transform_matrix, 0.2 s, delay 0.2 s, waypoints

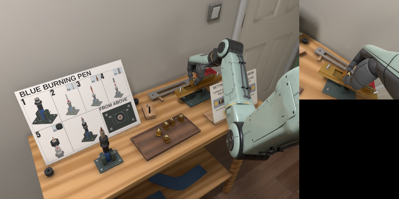R 703 -111 952, 13 3 -99, 97 20 13, 5, tips 19 38 148, 21 71 150, 8 55 76, -13 51 67. Base. Camera -63 294 1532, 75 -19 -63, -26 -96 -2
matrix: -0.198 0.972 0.130 0.703 0.980 0.195 0.034 -0.111 0.008 0.134 -0.991 0.952; gripper: 0.005; thumb: 0.019 0.038 0.148; index: 0.021 0.071 0.150; middle: 0.008 0.055 0.076; ring: -0.013 0.051 0.067
base: 0.000 0.000 0.000

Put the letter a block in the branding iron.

matrix: -0.239 0.961 0.141 0.713 0.971 0.236 0.043 -0.117 0.008 0.148 -0.989 0.946; gripper: 0.000; thumb: 0.021 0.052 0.144; index: 0.023 0.057 0.145; middle: 0.008 0.054 0.076; ring: -0.013 0.050 0.068
